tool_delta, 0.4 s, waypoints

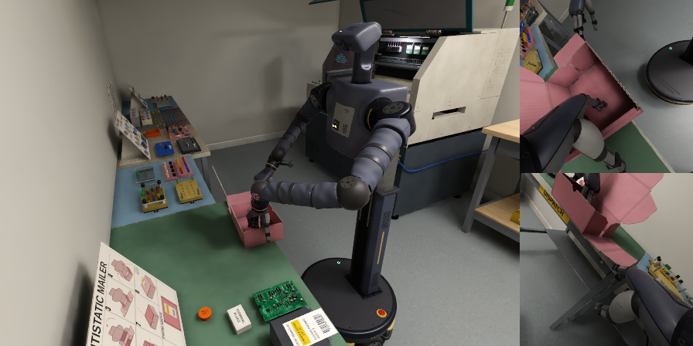R -18 773 1280, -14 98 -15, -67 -20 -72, 71, tips 21 33 125, 25 131 110, 4 106 125, -10 40 67, -21 39 60. L -19 718 887, 8 94 -32, 27 -33 -90, 96, tips 15 12 123, 24 -104 125, 6 -104 125, -10 -40 67, -22 -39 60. Base. Camera 1613, -2 45 89, 100 5 0

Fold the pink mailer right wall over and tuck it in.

R492533444505505472501t500500500i501506494m500500500r500500500l500500500 L501498512499500500499t500501500i500498499m500496501r500500500l500500500 B500500500
